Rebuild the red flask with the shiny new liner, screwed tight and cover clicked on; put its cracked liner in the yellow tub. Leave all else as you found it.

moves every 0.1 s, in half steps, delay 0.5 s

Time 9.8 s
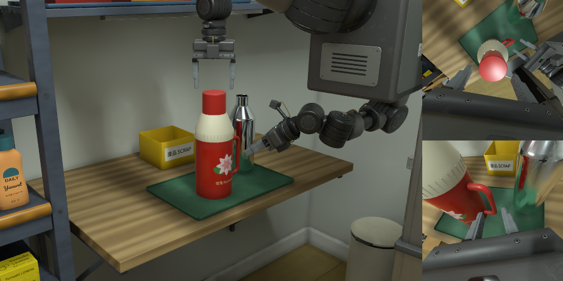C519 R530618573425557534541500591038e635590584 L503566560500600500600500491086e482469509

R454536524 L500564504
R456534521 L499548502
R462530518500498500500 L501524498
R473520510
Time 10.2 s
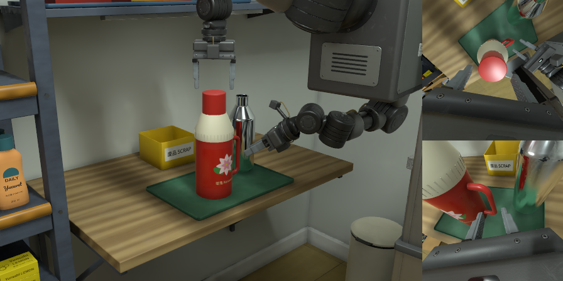C519 R529618573425557534542500591038e634590584 L504567560500600500600500491086e482470509

R488508505
hold
hold
R502500501498500499462 L500500500500500500468
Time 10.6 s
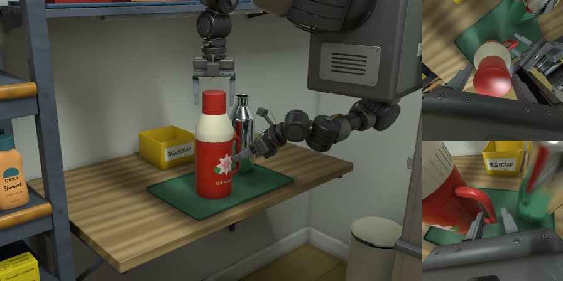C519 R520625578425557534542500591038e629589586 L504579561500600500600500491086e481479512

hold
hold
L500498500
hold
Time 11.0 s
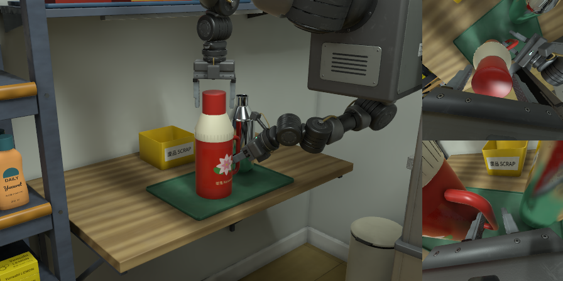C519 R516628579425557534541500591038e627588586 L504580561500600500600500491086e481479513

hold
L500490500
L500476500e506476497
L500458500
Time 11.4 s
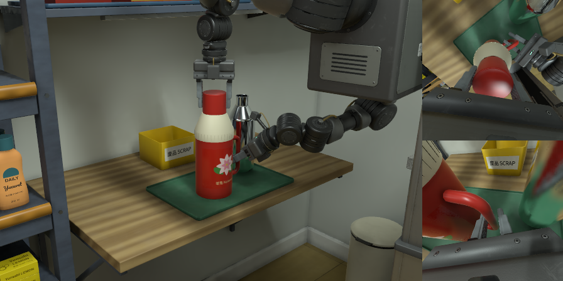C519 R517628579425558533541500591015e627588587 L504580561500600500600500491067e481479512

L501448498
L501438498
L500432500
L500442500
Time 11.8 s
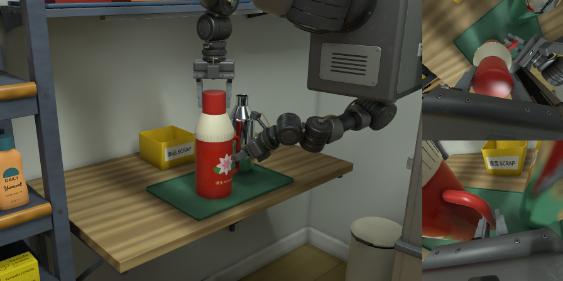C519 R517628579426558533541500591013e627588587 L504579561500600500600500491066e481479512

L500470500
hold
hold
hold
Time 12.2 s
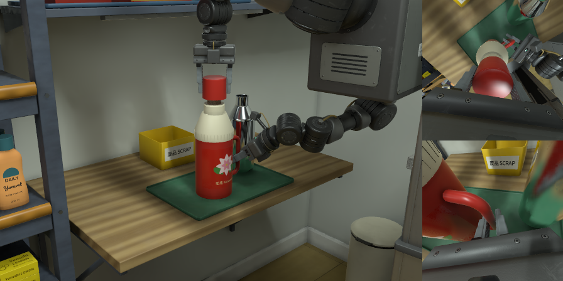C519 R517628579426558533541500591013e627588587 L504568561500600500600500491066e482471510

hold
hold
L502500501
R502500501
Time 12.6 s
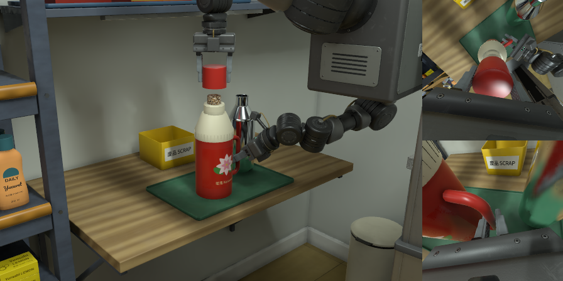C519 R517628579426558534541500591013e627588587 L504562561500600500600500491066e482466508

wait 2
L482500478
L461500455e469490457
L441500430
R500500500 L429498414
L423500408
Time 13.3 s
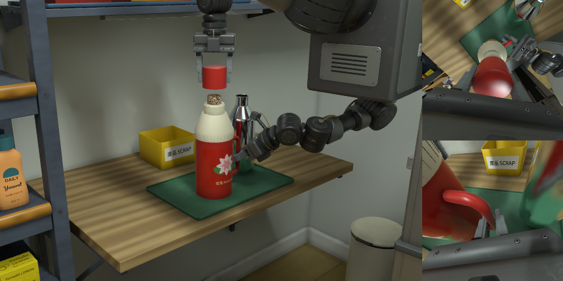C519 R517628579426558533541500591013e627588587 L504562561500600500600500491066e483466508

L424500411e455494410
L425504414497502501500e463494412
L428510416e466504414
L439538426e464530429
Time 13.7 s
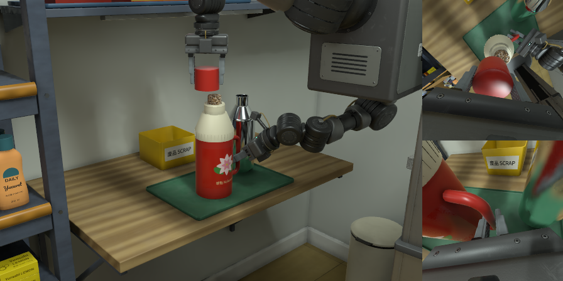C519 R517628579425558533541500591013e627588587 L497562553500600500600500491066e477465500

L450568442e459564447
L469594466
L487608486
L499616497
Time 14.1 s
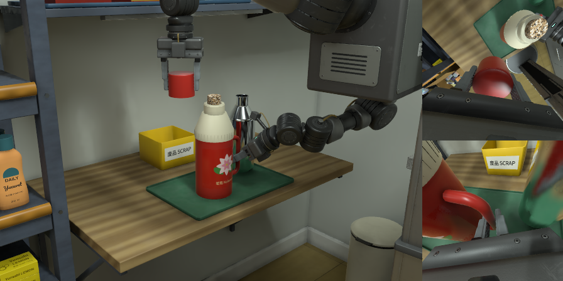C519 R517628579425558533541500591013e627588587 L481562534500600500600500490066e466464481

L502616501502502501500
L500614500e490598513
L500614500e494600510
L500616500e500608504
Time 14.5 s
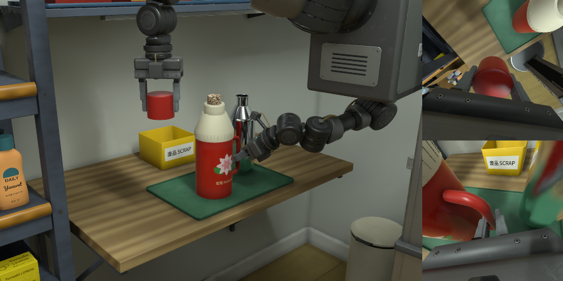C519 R517628579426558533541500591013e627588587 L470575521501600500599499490066e458476469

Re497498505 L502614501
L502614501
L500612500
L499590502
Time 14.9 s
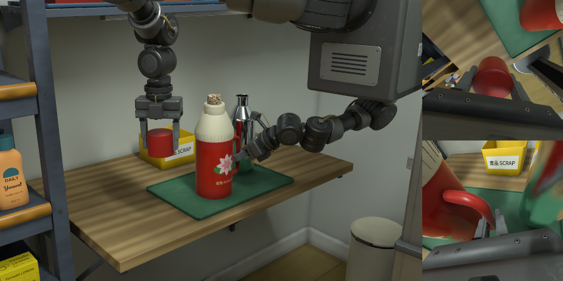C519 R517628579426558533541500591013e627588587 L470600521500600499599500489066e456494473

L502570501
L502552501e513548501
L502538501e511540497
L500520500
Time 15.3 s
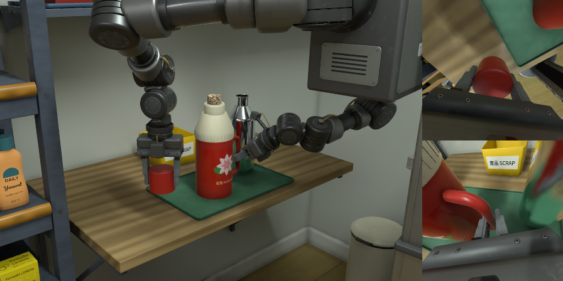C519 R517628579426558533541500591013e627588588 L470625521501600499599499489066e457516476

hold
hold
L500502500500500500519
hold
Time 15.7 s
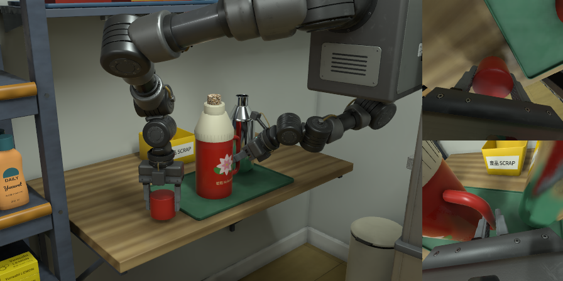C519 R517628579426558533541500591013e627588588 L470641521500600500599500489066e460529477

hold
hold
hold
hold
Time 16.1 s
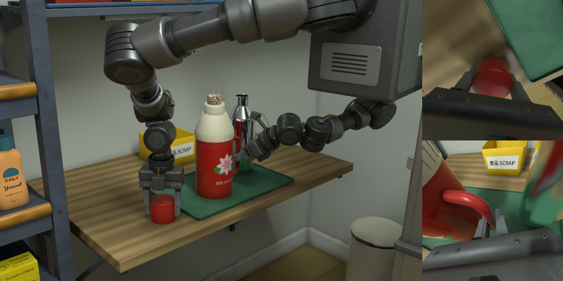C519 R517628579426558533541500591013e627588588 L470643521500600500599500489066e461531477

L500484500
L500456500
L500426500
L500402500e478430485
